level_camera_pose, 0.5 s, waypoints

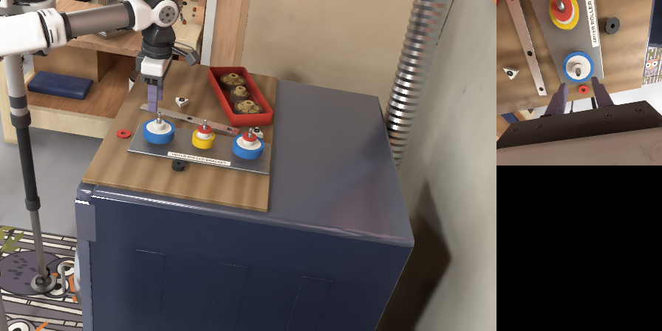R -124 647 1093, 0 100 0, -9 0 -100, 45. Base. Camera 773, 9 59 80, 99 -15 0
R469662523500600500491500400045 B500500500

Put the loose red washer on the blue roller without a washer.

R452678525500600500491500400045
